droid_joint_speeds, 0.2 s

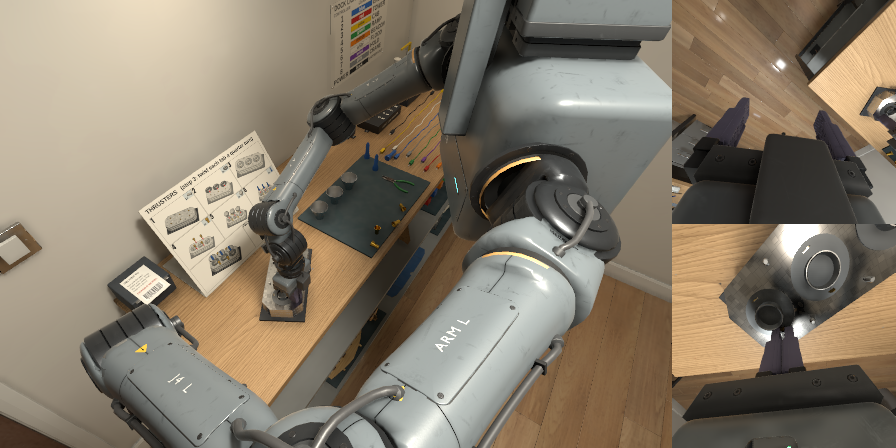R joints 54 10 -92 75 -71 -31 -2, 393 -10 61, 0 0 -100, -47 -88 0, 5. L joints 106 54 -127 98 -65 6 132, 481 374 269, 0 0 -100, 0 -100 0, 94. Torso joints 768. Base. Camera 249 529 951, 5 -67 -74, -100 -7 0

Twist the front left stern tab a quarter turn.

[0.07, 0.01, -0.13, 0.05, 0.05, 0.08, -0.51, 1.00, 0.00, 0.00, 0.00, 0.00, 0.00, 0.00, 0.00, 0.00, 0.000, 0.000, 0.000, 0.00]
